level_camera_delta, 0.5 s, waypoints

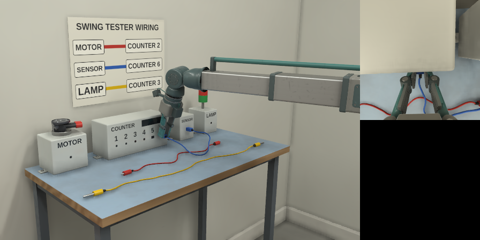R -57 368 1348, -23 94 25, 72 0 69, 15. Base. Camera 426, 0 23 97, 100 0 0

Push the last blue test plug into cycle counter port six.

R500500500500500500511 B500500500
